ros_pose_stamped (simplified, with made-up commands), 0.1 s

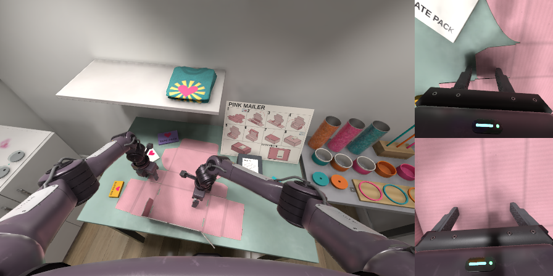R 441 56 16, 4 20 -98, 98 -21 0, 110. L 523 296 14, -3 -6 -100, -30 -95 7, 50. Base. Camera 127 1 835, 62 2 -78, 2 -100 0
right_pose: {position: {x: 0.4413, y: 0.0555, z: 0.0163}, orientation: {x: -0.772, y: -0.627, z: -0.079, w: 0.064}}
right_gripper: {position: 0.1097}
left_pose: {position: {x: 0.5235, y: 0.2964, z: 0.0144}, orientation: {x: 0.988, y: -0.151, z: -0.012, w: 0.034}}
left_gripper: {position: 0.0496}
base: {forward: 0.0000, left: 0.0000, turn_left: 0.000}

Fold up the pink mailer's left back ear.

right_pose: {position: {x: 0.4378, y: 0.0539, z: 0.0019}, orientation: {x: -0.770, y: -0.630, z: -0.078, w: 0.065}}
right_gripper: {position: 0.1100}
left_pose: {position: {x: 0.5216, y: 0.2876, z: 0.0097}, orientation: {x: 0.988, y: -0.152, z: -0.011, w: 0.035}}
left_gripper: {position: 0.0499}
